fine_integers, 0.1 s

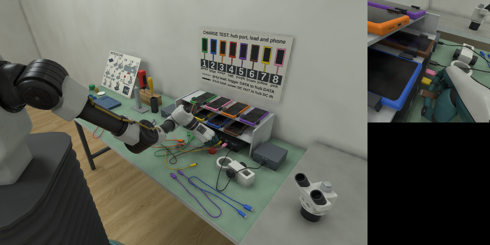R 336 -702 769, 25 -37 -89, -79 -61 3, 5, tips 17 33 107, 18 59 109, 6 46 63, -10 44 55, -22 42 50. Base. Camera -536 -470 1442, 85 -9 -52, -13 -99 -4
33567,-70158,76904,25674,-12425,5818,460,1685,3271,10675,1805,5907,10877,627,4555,6263,-1031,4355,5524,-2192,4181,5023,0,0,0

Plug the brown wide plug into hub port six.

33888,-70689,76803,25561,-12480,5748,0,1885,4671,9975,2105,4507,10077,629,4553,6272,-1046,4383,5481,-2147,4179,5029,-2,-15,0
